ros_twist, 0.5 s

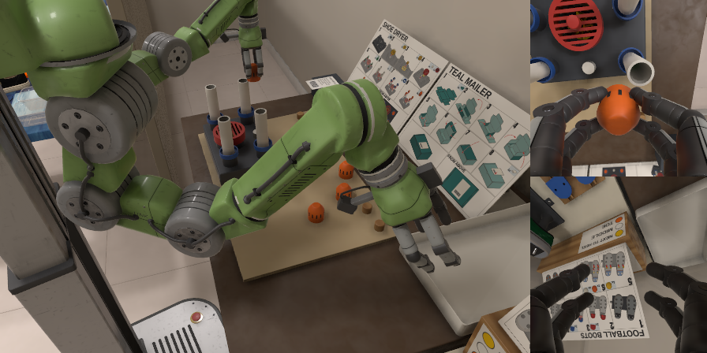R 447 -491 368, 44 -36 -82, 62 78 0, 60, tips 18 -38 147, 18 38 147, -18 38 147, -18 -38 147. L 565 360 267, 0 0 -100, 32 95 0, 22, tips 19 19 145, 18 -20 145, -18 -20 145, -18 20 145. Base. Camera 64 -731 839, 33 69 -65, 88 -47 -6

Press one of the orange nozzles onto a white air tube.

right_twist: {linear: {x: 0.001, y: 0.001, z: 0.000}, angular: {x: 0.00, y: 0.00, z: 0.00}}
right_gripper: {position: 0.060}
right_thumb: {thumb_x: 0.000, thumb_y: 0.000, thumb_z: 0.000}
right_index: {index_x: 0.000, index_y: 0.000, index_z: 0.000}
right_middle: {middle_x: 0.000, middle_y: 0.000, middle_z: 0.000}
right_ring: {ring_x: 0.000, ring_y: 0.000, ring_z: 0.000}
left_twist: {linear: {x: -0.028, y: 0.058, z: -0.011}, angular: {x: 0.00, y: 0.01, z: 0.00}}
left_gripper: {position: 0.008}
left_thumb: {thumb_x: 0.000, thumb_y: 0.017, thumb_z: 0.013}
left_index: {index_x: 0.002, index_y: -0.022, index_z: 0.020}
left_middle: {middle_x: 0.002, middle_y: -0.022, middle_z: 0.020}
left_ring: {ring_x: 0.002, ring_y: 0.021, ring_z: 0.022}
cmd_vel: {linear: {x: 0.000, y: 0.000}, angular: {z: 0.000}}
